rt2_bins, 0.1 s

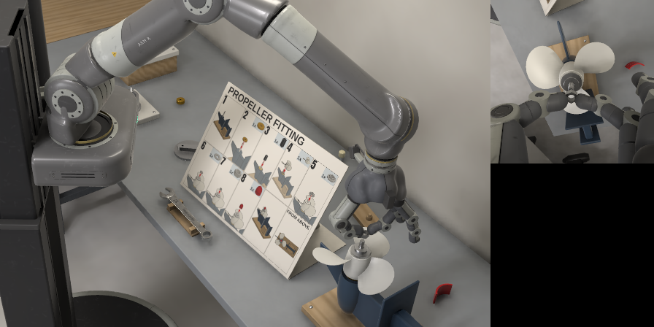R 645 -269 257, 0 0 -100, 96 27 0, 9, tips 0 -18 158, 30 95 176, 0 14 160, -30 94 176. Base. Camera 318 -1370 1308, 6 78 -62, 100 -3 5

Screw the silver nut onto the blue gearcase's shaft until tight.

0 128 128 125 127 127 128 255 128 128 128 128 128 128 128 128 128 128 128 128 128 128 128
